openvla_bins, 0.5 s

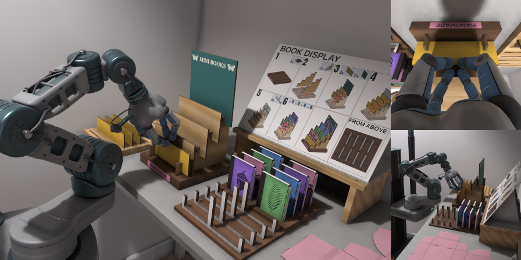R -86 21 963, 38 66 65, 4 -71 70, 16, tips 0 -18 158, 17 0 158, 0 17 158, -18 0 158. Base. Camera 492, 8 -93 -36

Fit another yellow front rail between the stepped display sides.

75 92 141 116 118 145 34 128 128 128 128 128 128 128 128 128 128 128 128 128 128 128
